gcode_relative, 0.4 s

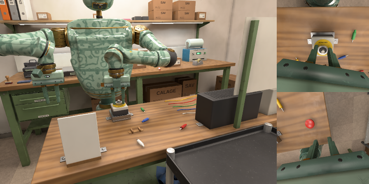R 435 -223 117, -1 -1 -100, 13 -99 0, 30. L 436 52 80, 1 1 -100, 10 99 1, 30. Camera 1157 4 361, -93 18 -32, 20 98 -3

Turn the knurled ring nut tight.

T2 G91 G1 X-0.9 Y-0.1 Z-0.1 A0.2 B0.8 C-51.0 S0.0
